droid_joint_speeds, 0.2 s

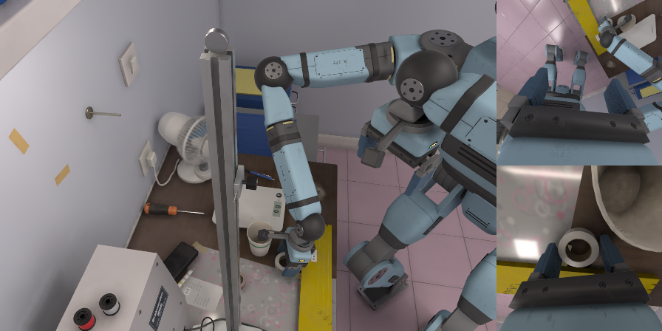R joints 84 35 -124 103 58 -60 113, 548 -232 21, 23 -13 -96, -50 -87 0, 65. L joints 114 7 -86 86 -66 98 -98, 506 -71 533, 0 0 -100, 0 -100 0, 94. Torso joints 313. Camera 963 148 1012, -40 -55 -73, -81 59 0

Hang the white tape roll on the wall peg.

[0.00, 0.00, 0.00, 0.00, 0.00, 0.00, 0.00, 0.50, 0.00, 0.00, 0.00, 0.00, 0.00, 0.00, 0.00, 0.00, 0.000]
